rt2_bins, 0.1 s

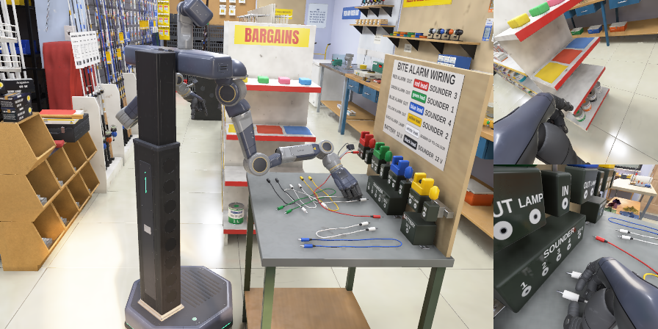R 416 -628 1, 41 -28 -87, -57 -82 0, 8, tips 18 30 106, 18 64 107, 6 43 74, -10 41 66, -21 39 60. L 375 287 181, 4 -26 -97, -98 -17 0, 72, tips 15 12 123, 15 -106 124, 6 -44 74, -10 -40 66, -21 -39 59. Base. Camera -1055 -1277 661, 72 61 -33, 66 -75 5

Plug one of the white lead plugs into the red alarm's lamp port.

0 128 128 127 128 128 128 232 128 128 128 128 128 128 128 128 128 128 128 128 128 128 128 128 128 128 128 128 128 64 128 128 128 128 128 128 128 128 128 128 128 128 128 128 128 128 128 128
